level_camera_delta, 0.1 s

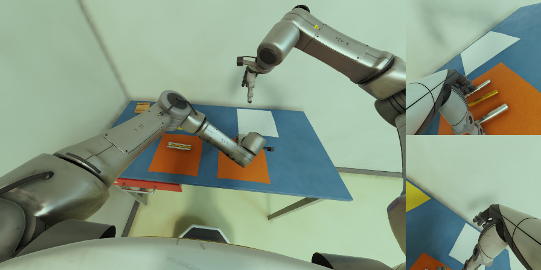R 189 330 519, 0 100 0, 11 0 99, 104, tips 9 -10 133, 25 112 135, 6 113 135, -11 113 131. L 225 643 426, 0 100 -1, -6 -1 -100, 91, tips 10 2 134, 25 -105 135, 6 -104 135, -11 -105 131. Base. Head 6 50. Camera 795, 0 77 64, 100 0 0

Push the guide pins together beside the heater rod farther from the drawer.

R500500500 L499500498500500500493t500491501i500504501m500503500r500505500 B500500500 E500500
